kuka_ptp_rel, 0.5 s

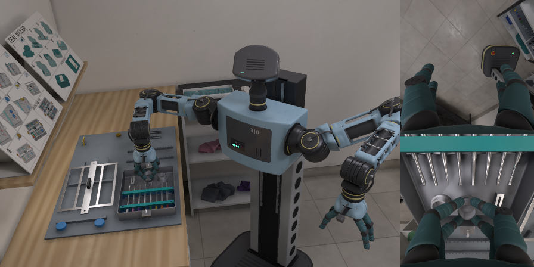R joints 70 84 -64 129 92 -102 90, 343 -330 49, -7 -7 -99, 70 -71 0, 9, tips 19 -12 130, 19 13 130, -19 15 130, -19 -15 130. L joints 50 134 -47 132 118 -81 96, 252 441 111, 0 0 -100, 0 -100 0, 112, tips 19 66 131, 19 -66 131, -19 -66 131, -19 66 131. Torso joints 602. Base. Camera 1140 688 980, -64 -57 -51, -64 77 -6

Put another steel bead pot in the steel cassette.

R: PTP_REL {A1 -0.91, A2 -0.13, A3 -0.66, A4 0.04, A5 -1.08, A6 1.12, A7 0.08}
R: GRIP(0.0)
R: SET_index({index_x 1.0, index_y 0.2, index_z -0.1})
R: SET_middle({middle_x 1.0, middle_y -0.6, middle_z -0.2})
R: SET_ring({ring_x 1.0, ring_y -0.8, ring_z 1.0})
